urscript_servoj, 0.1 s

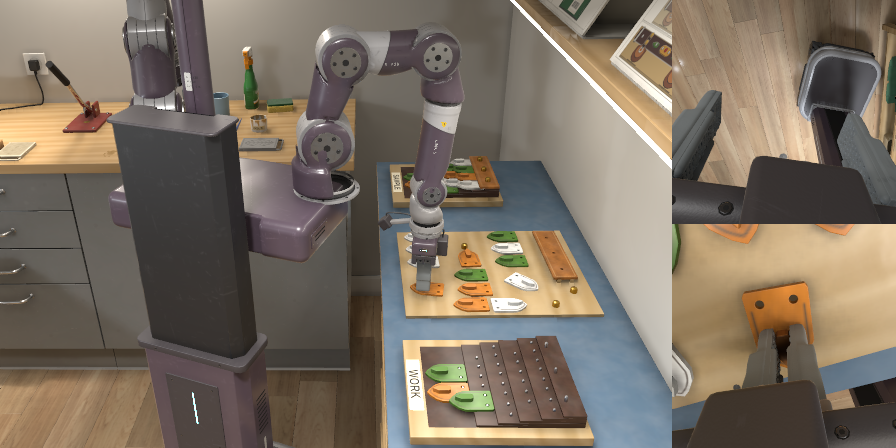R joints 62 14 64 109 0 -6 16, 154 -366 27, 0 1 -100, -98 -20 0, 11. L joints 32 23 -4 117 0 44 -32, 365 378 263, 0 0 -100, 0 -100 0, 94. Torso joints 852. Base. Camera -1066 -698 849, 81 35 -47, 39 -92 -3
servoj([1.0861, 0.2396, 1.1187, 1.9032, -0.0038, -0.1115, 0.2825]) # right
rq_move(225) # right
servoj([0.5581, 0.3968, -0.0759, 2.0495, 0.0029, 0.7700, -0.5610]) # left
rq_move(0) # left
set_torso([0.852])
set_base([0.000, 0.000, 0.0000])

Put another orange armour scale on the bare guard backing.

servoj([1.1137, 0.1539, 0.9972, 2.0452, -0.0119, -0.0466, 0.2631]) # right
rq_move(255) # right
servoj([0.5587, 0.3902, -0.0651, 2.0441, 0.0032, 0.7711, -0.5618]) # left
set_base([0.000, 0.000, 0.0005])
